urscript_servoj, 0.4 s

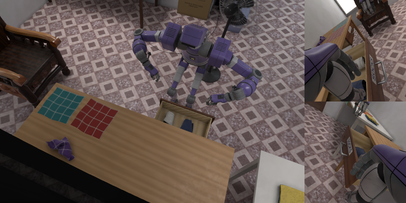R joints 8 67 24 138 -79 65 142, 336 -209 863, 6 16 -98, 33 93 17, 36, tips 15 21 124, 24 72 125, 6 72 125, -10 40 66. L joints 17 69 25 121 111 -73 -48, 385 274 891, 8 -18 -98, -33 92 -19, 27, tips 15 -23 125, 24 -65 126, 6 -65 126, -10 -40 66. Torso joints 326. Base. Camera 1272 197 2184, -47 -21 -86, -43 90 1
servoj([0.1426, 1.1607, 0.4254, 2.4000, -1.3797, 1.1369, 2.4851]) # right
rq_move(160) # right
set_thumb([0.015, 0.021, 0.124]) # right
set_index([0.024, 0.072, 0.125]) # right
set_middle([0.006, 0.072, 0.125]) # right
set_ring([-0.010, 0.040, 0.066]) # right
servoj([0.3038, 1.2035, 0.4296, 2.1197, 1.9395, -1.2784, -0.8459]) # left
rq_move(183) # left
set_thumb([0.015, -0.023, 0.125]) # left
set_index([0.024, -0.065, 0.126]) # left
set_middle([0.006, -0.065, 0.126]) # left
set_ring([-0.010, -0.040, 0.066]) # left
set_torso([0.326])
set_base([0.000, 0.000, 0.0000])

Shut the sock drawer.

servoj([0.1430, 1.1620, 0.4245, 2.4003, -1.3807, 1.1365, 2.4859]) # right
set_thumb([0.015, 0.021, 0.125]) # right
set_middle([0.006, 0.072, 0.126]) # right
servoj([0.1715, 0.9915, 0.5998, 2.1323, 1.8991, -1.3012, -0.8730]) # left
rq_move(228) # left
set_thumb([0.015, -0.033, 0.124]) # left
set_index([0.023, -0.056, 0.125]) # left
set_middle([0.006, -0.056, 0.125]) # left
set_ring([-0.010, -0.040, 0.065]) # left
set_base([0.000, 0.000, 0.0001])
